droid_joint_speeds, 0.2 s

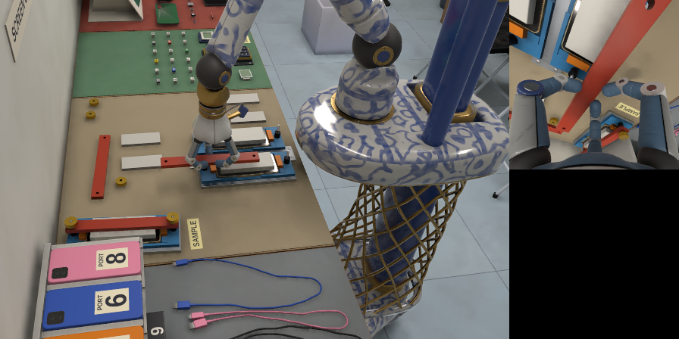R joints 5 34 20 119 -23 30 -59, 452 82 68, 1 0 -100, -1 100 0, 29, tips 0 -27 132, 16 12 130, -16 12 130. Torso joints 580. Base. Camera 584 1027 892, -19 -73 -66, -98 19 7

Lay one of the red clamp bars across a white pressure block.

[0.16, -0.48, 0.05, 0.78, 0.03, -0.32, -0.01, 0.90, 0.000, 0.000, 0.000, 0.006, -0.002, 0.001, -0.006, -0.002, 0.001, 0.000, 0.000, 0.000, 0.00]
